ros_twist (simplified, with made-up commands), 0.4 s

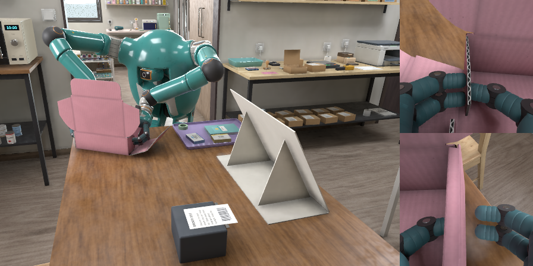R 583 -161 19, 68 -2 -73, -3 -100 0, 18, tips 0 -18 130, 12 17 131, -12 16 131. L 597 66 38, 84 -2 -54, -2 -100 1, 0, tips 0 8 129, 12 -7 131, -12 -6 131. Base. Camera 1648 544 545, -91 -18 -38, -20 98 2

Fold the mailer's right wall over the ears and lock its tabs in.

right_twist: {linear: {x: 0.000, y: -0.001, z: -0.021}, angular: {x: 0.00, y: 0.00, z: 0.00}}
right_gripper: {position: 0.016}
right_thumb: {thumb_x: 0.000, thumb_y: 0.000, thumb_z: 0.000}
right_index: {index_x: 0.000, index_y: 0.000, index_z: 0.000}
right_middle: {middle_x: 0.000, middle_y: 0.000, middle_z: 0.000}
left_twist: {linear: {x: 0.000, y: 0.000, z: 0.000}, angular: {x: 0.00, y: 0.00, z: 0.00}}
left_gripper: {position: 0.000}
left_thumb: {thumb_x: 0.000, thumb_y: 0.000, thumb_z: 0.000}
left_index: {index_x: 0.000, index_y: 0.000, index_z: 0.000}
left_middle: {middle_x: 0.000, middle_y: 0.000, middle_z: 0.000}
cmd_vel: {linear: {x: 0.000, y: 0.000}, angular: {z: 0.000}}
